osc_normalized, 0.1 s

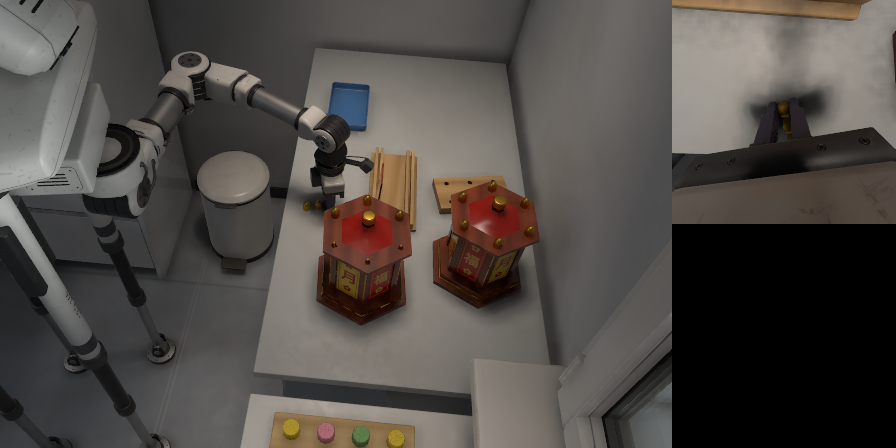R 667 146 12, 1 -1 -100, 10 -99 1, 17. Base. Camera 564 -792 1102, 8 62 -78, 100 -9 3

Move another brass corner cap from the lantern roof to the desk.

[0.000, 0.000, 0.000, 0.000, 0.000, 0.000, 0.46, 0.000, 0.000, 0.000]
